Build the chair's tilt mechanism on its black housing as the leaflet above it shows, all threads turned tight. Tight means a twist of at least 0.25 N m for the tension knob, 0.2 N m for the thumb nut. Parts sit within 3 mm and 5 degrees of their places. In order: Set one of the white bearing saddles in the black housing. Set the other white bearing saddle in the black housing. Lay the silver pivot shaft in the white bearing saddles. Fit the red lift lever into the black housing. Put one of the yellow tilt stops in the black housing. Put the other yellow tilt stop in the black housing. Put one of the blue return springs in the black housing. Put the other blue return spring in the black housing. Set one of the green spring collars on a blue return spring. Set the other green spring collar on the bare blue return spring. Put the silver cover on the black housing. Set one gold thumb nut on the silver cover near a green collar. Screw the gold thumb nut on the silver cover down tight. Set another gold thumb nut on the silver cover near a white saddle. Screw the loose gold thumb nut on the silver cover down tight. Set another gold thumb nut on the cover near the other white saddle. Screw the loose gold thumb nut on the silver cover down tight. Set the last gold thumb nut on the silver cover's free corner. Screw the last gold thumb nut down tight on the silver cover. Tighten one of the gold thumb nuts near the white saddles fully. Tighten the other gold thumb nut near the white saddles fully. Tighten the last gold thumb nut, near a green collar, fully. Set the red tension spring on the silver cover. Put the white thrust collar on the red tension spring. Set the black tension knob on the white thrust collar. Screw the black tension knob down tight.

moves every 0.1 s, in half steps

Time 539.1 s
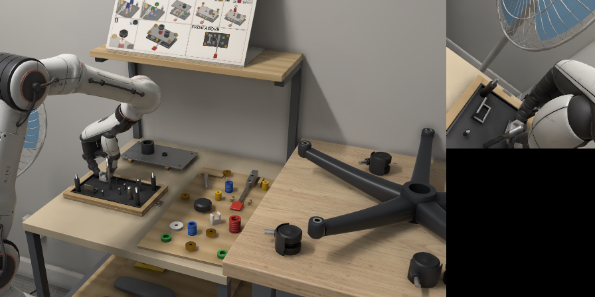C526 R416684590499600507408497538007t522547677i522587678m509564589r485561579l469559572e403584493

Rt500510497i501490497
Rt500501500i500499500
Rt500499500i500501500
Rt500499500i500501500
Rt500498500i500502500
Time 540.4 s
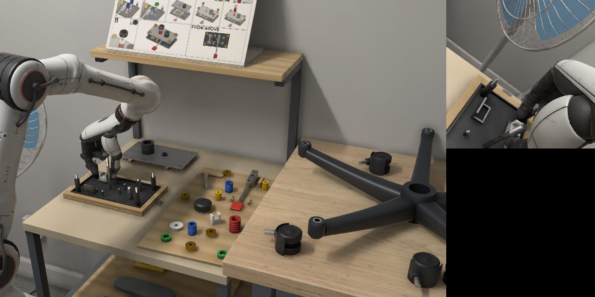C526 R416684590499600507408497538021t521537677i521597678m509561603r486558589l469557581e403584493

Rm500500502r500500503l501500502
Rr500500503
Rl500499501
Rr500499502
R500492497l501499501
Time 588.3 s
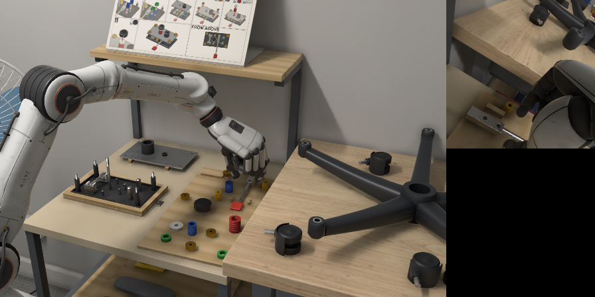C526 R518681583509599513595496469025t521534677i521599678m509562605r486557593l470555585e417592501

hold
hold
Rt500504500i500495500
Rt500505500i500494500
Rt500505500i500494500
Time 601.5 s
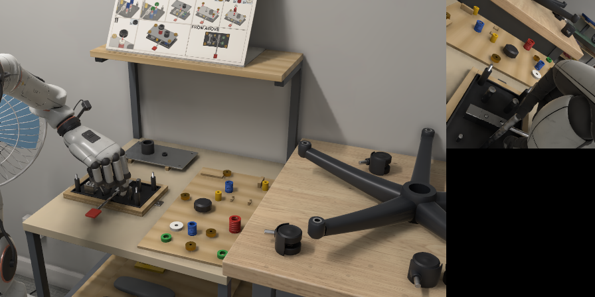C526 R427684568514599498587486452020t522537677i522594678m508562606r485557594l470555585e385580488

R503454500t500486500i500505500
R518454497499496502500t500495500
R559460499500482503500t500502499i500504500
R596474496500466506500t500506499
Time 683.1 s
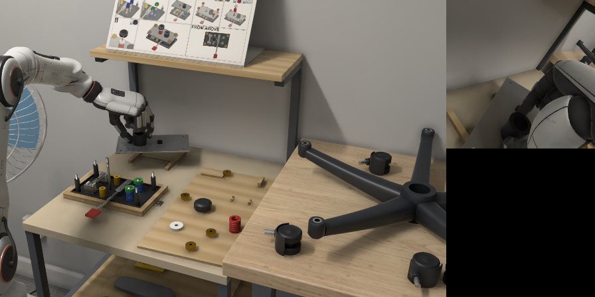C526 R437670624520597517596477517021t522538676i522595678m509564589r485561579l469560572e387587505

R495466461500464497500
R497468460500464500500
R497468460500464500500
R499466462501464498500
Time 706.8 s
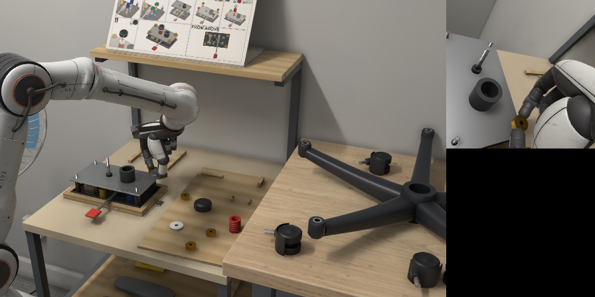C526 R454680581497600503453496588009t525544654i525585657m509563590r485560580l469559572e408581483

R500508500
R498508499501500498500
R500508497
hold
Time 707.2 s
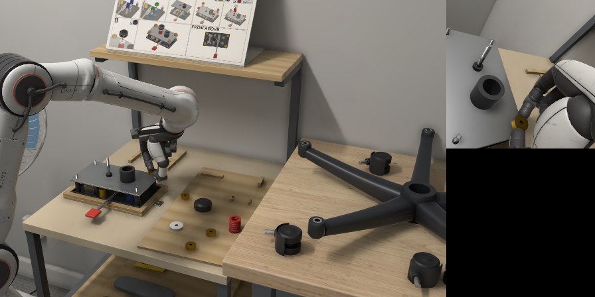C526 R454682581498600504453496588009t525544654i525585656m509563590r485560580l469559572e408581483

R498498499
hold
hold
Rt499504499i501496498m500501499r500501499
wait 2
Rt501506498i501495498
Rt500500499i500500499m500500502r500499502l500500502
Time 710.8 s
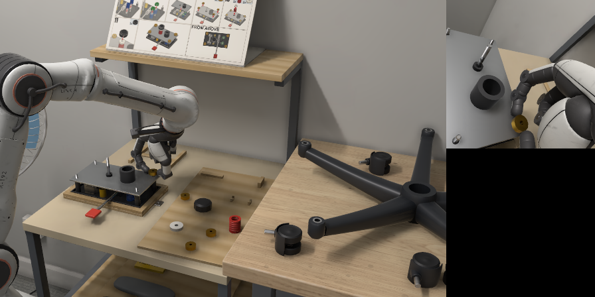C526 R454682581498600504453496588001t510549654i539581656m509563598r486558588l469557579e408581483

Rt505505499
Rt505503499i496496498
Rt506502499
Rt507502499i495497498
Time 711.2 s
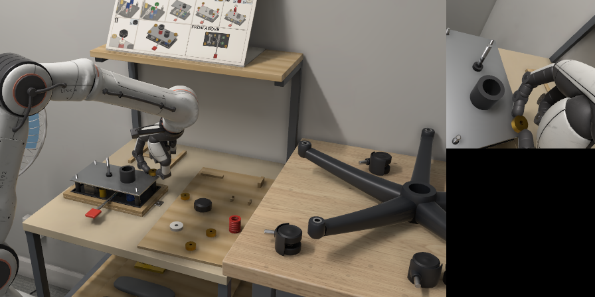C526 R454682581498600504453496588003t513549654i537581656m509563598r486558588l469557579e408581483

Rt507502499i494497498
Rt508502498i493497497
Rt509503498i494496498
Rt509504498i496496498
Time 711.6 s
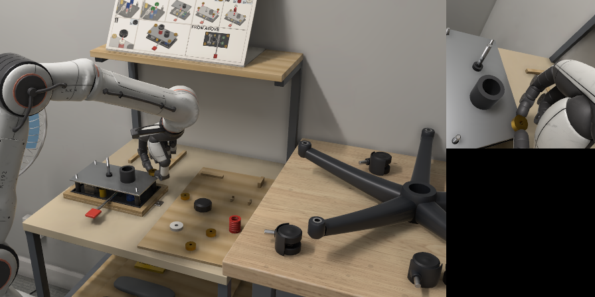C526 R454682581498600504453496588008t520545654i528584657m509563598r486558588l469557579e408581483

Rt507505498i497495498
Rt504499500i498501500
Rt502496500i499504500
Rt501495499i500505499
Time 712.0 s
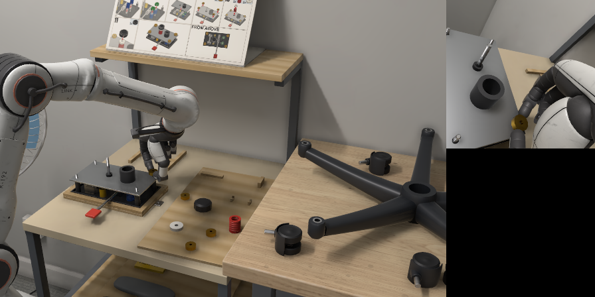C526 R454682581498600503453496588013t524542654i526587657m509563598r486558588l469557579e408582483

Rt497497499i503503499
Rt491500500i508500500
Rt487504500i512496500
Rt487506500i512494500
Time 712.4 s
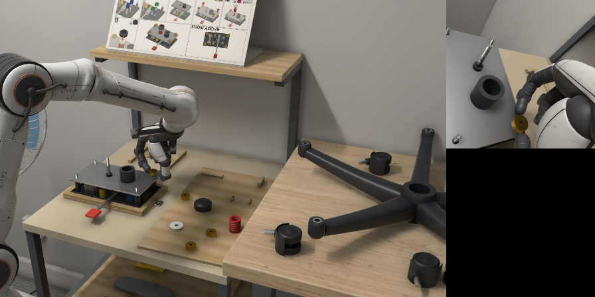C526 R454682581498600504453496588012t513542654i537587656m509563598r486558588l469557579e408581483

Rt493506500i506494500
Rt500507500i500494499
Rt505508499i496493498
Rt505507499i495493498
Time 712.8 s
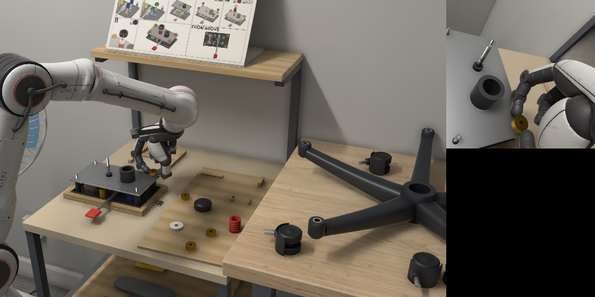C526 R454682581498600504453496588001t511550654i539580656m509563598r486558588l469557579e408581483

Rt505503499i496495498
Rt505502499i496496498
Rt506502499i495497498
Rt508502499i495497498
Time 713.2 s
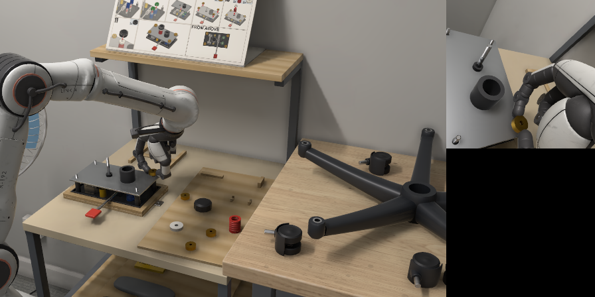C526 R454682581498600504453496588004t513548654i535582657m509563598r486558588l469557579e408581483

Rt508502498i494497497
Rt509503498i494497497
Rt509504498i495496497
Rt508505498i496495498
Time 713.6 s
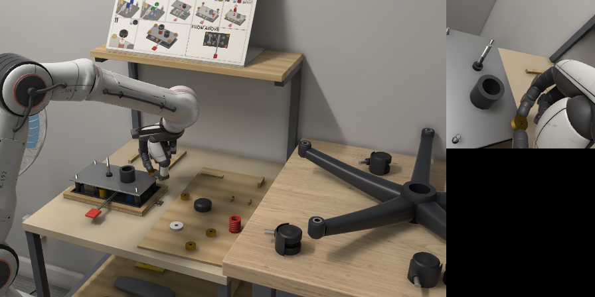C526 R454682581498600504453496588008t521545655i528585657m509563598r486558588l469557579e408581483

Ri498495498
Rt503498500i499502500
Rt501495500i500505500
Rt499496500i501504500
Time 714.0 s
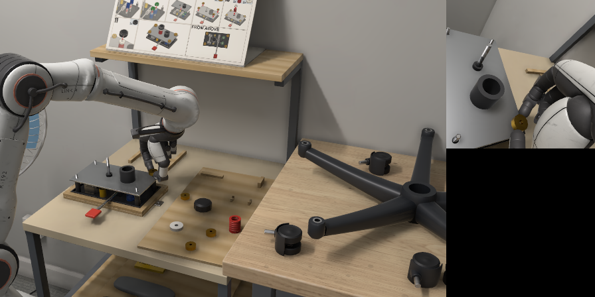C526 R454682581498600503453496588014t524541655i526588657m509563598r486558588l469557579e408582483

Rt494498500i506502500
Rt488502500i511498500
Rt487505500i513495500
Rt491506499i509494499
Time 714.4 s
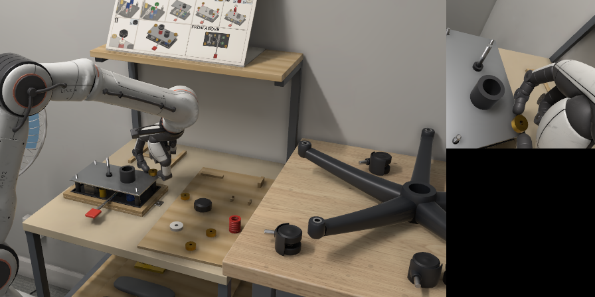C526 R454682581498600504453496588010t511543655i539586657m509563598r486558588l469557579e408581483

Rt497507499i502494499
Rt503508499i497493498
Rt505508499i495492498
Rt505504499i496495498
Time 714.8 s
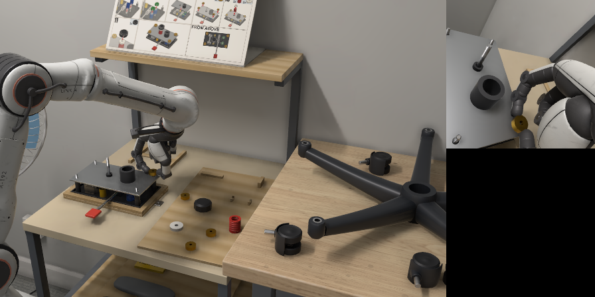C526 R454682581498600504453496588001t511550654i538580656m509563598r486558588l469557579e408581483

Rt505503499i496496498
Rt506502499i496497498
Rt507502499i495497498
Rt508502498i494497497
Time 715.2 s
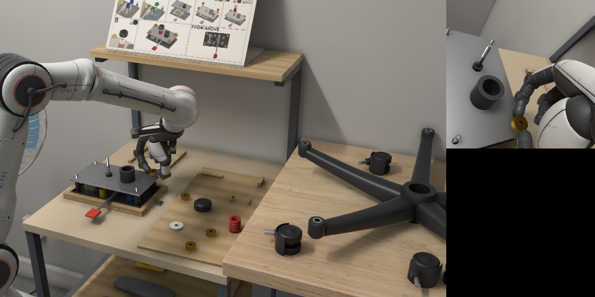C526 R454682581498600504453496588004t514547654i534582657m509563598r486558588l469557579e408581483

Rt509502498i494497497
Rt509503498i494496497
Rt508504498
Rt507505498i497495498
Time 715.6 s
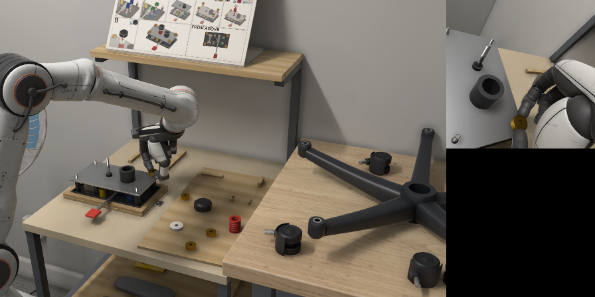C526 R454682581498600504453496588009t522544654i527585656m509563598r486558588l469557579e408582483

Rt503499500i498501500
Rt502496500i499504500
Rt501496500i501505500
Rt497497500i505503500
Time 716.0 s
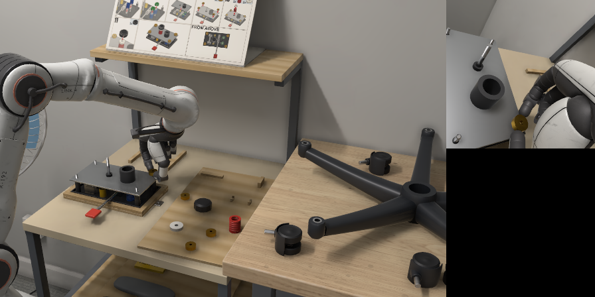C526 R454682581498600504453496588015t524540654i526589657m509563598r486558588l469557579e408582483

Rt490501500i509499500
Rt486504500i512495500
Rt488506500i511494500
Rt495506500i505494499
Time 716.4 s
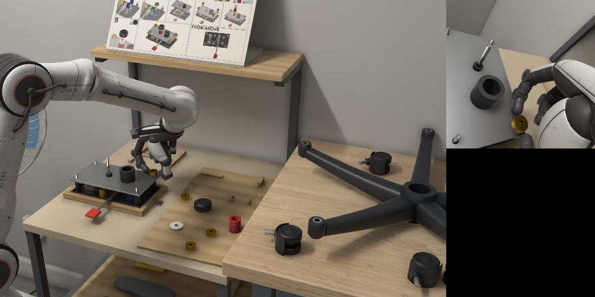C526 R454682581498600504453496588008t509545654i541584657m509563598r486558588l469557579e408581483

Rt501507499i499494498
Rt505508499i495493498
Rt506506499
Rt505504499i496495498
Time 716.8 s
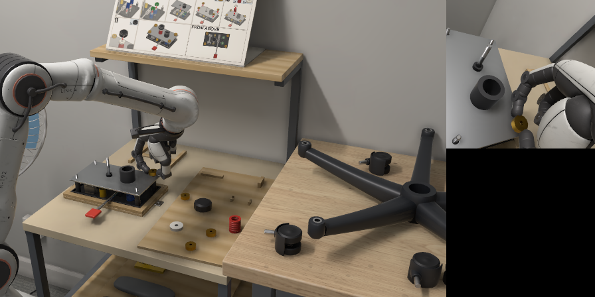C526 R454682581498600504453496588001t511549654i538581657m509563598r486558588l469557579e408581483

Rt505503499i496496498
Rt506502499i495496498
Rt508502498i494497497
Rt509502498i494497497
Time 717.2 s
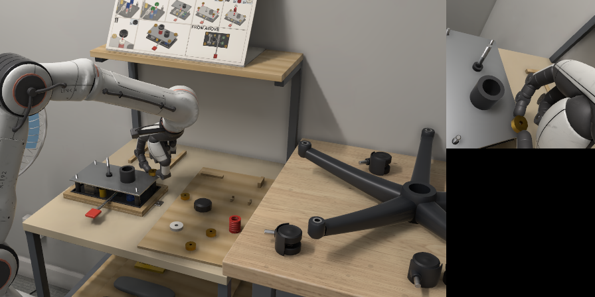C526 R454682581498600504453496588006t515546655i533583657m509563598r486558588l469557579e408581483

Rt510503498i495496497
Rt509504498i495496498
Rt508505498i496495498
Rt504499500i497500500
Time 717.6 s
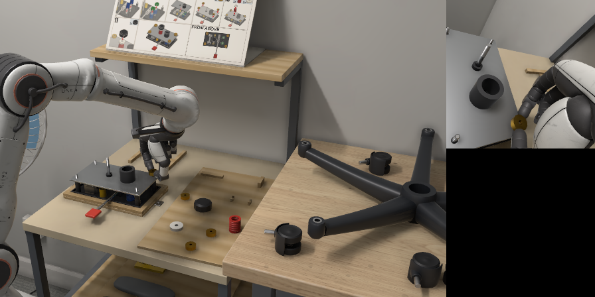C526 R454682581498600504453496588009t523544654i526585657m509563598r486558588l469557579e408582483

Rt502497500i499503500
Rt501495500i500505500
Rt499497499i503503499
Rt493499500i507500500
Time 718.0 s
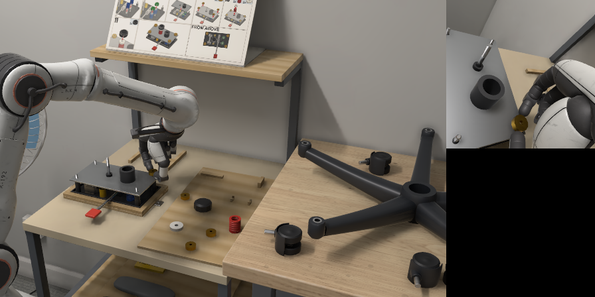C526 R454682581498600504453496588015t523540654i527589656m509563598r486558588l469557579e408581483

Rt488503500i512497500
Rt487506500i512495500
Rt492506500i508494500
Rt499507500i501494499
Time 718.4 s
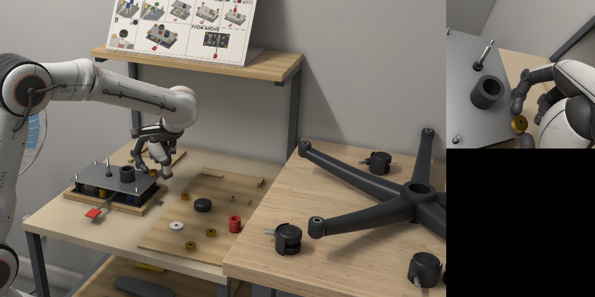C526 R454682581498600504453496588006t509546654i541583657m509563598r486558588l469557579e408581483

Rt503507499i496493498
Rt505508499i495493498
Rt505504499
Rt505503499i496495498
Rt506503498i495496497
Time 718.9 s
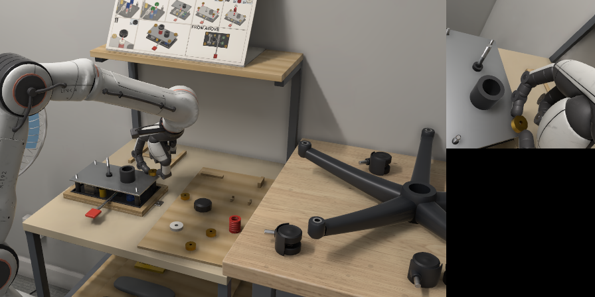C526 R454682581498600504453496588002t511549655i538581657m509563598r486558588l469557579e408581483

Rt507502498i494497497
Rt509502498i494497497
Rt510503498i494496497
Rt510504498i495496497
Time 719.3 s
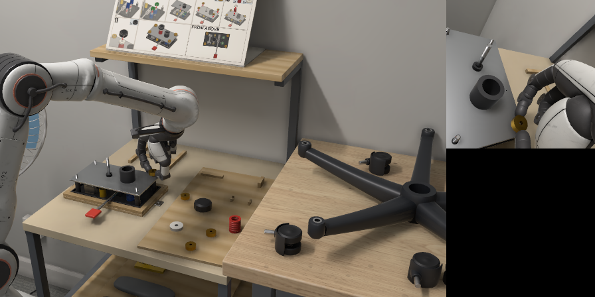C526 R454682581498600504453496588007t518545655i531584657m509563598r486558588l469557579e408582483

Rt508505498i496495498
Rt506505498i497495498
Rt502498500i498501500
Rt501495499i499504499
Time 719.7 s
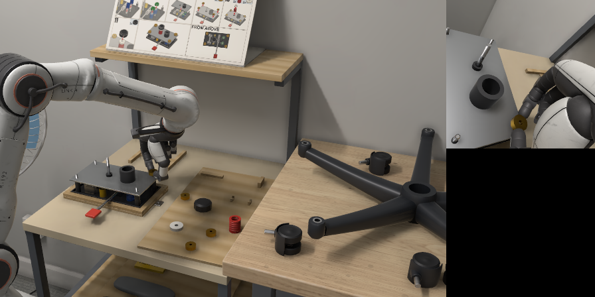C526 R454682581498600504453496588010t524544655i525586657m509563598r486558588l469557579e408582483

Ri501504499
Rt495498500i505502500
Rt489502500i510498500
Rt486505500i513495500
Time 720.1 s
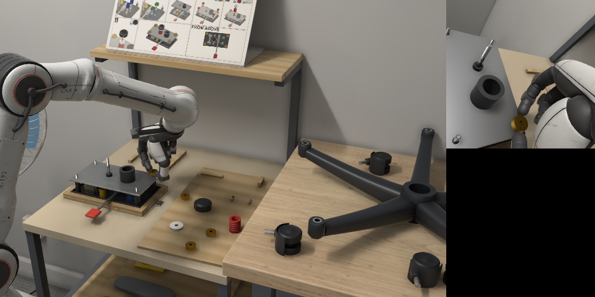C526 R454682581498600504453496588015t518540654i531589657m509563598r486558588l469557579e408581483

Rt490506500i510494500
Rt496506500i504494500
Rt502507500i498493499
Rt505508499i495493498
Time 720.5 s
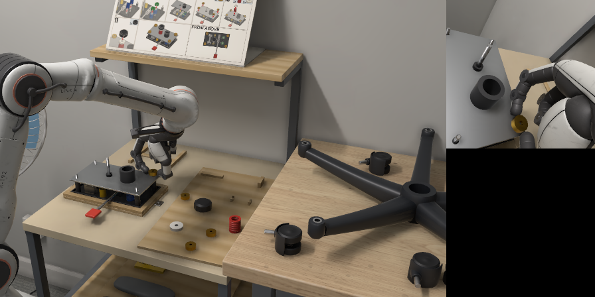C526 R454682581498600504453496588003t509548654i540581657m509563598r486558588l469557579e408581483

Rt506505499
hold
Rt506503498i496496497
Rt507502498i495496497
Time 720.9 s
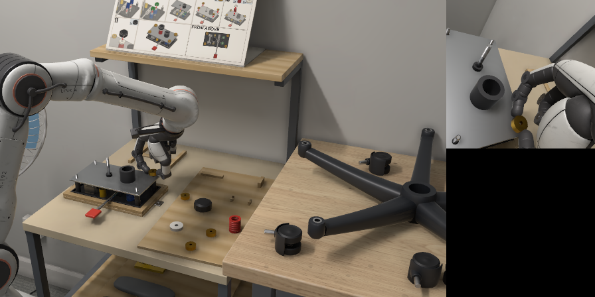C526 R454682581498600504453496588003t512549654i538582657m509563598r486558588l469557579e408581483

Rt508502498i494497497
Rt509503498i494496497
Rt509503498i494496497
Rt508504498i495495497
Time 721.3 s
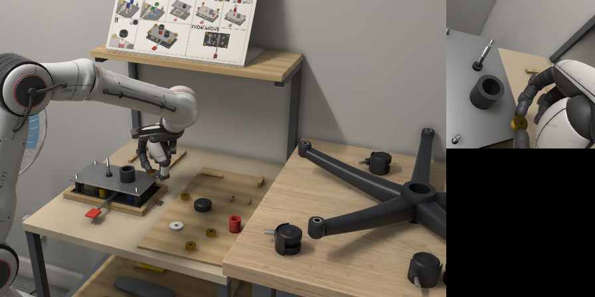C526 R454682581498600503453496588008t520545654i530585657m509563598r486558588l469557579e408582483

Rt507505498i496495497
Rt503499500i497500500
Rt501496500i499503500
Rt500495500i500504500
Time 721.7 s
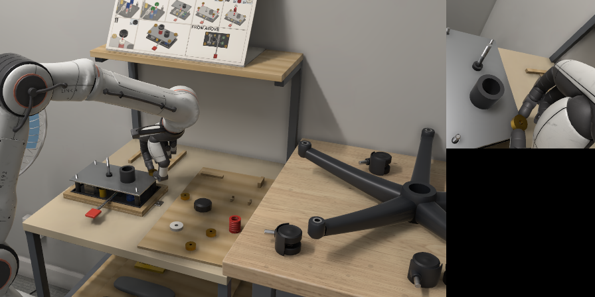C526 R454682581498600503453496588011t524543654i525586657m509563598r486558588l469557579e408582483

Rt497497500i503503499
Rt491500500i508500500
Rt487504500i512497500
Rt487506500i512494500
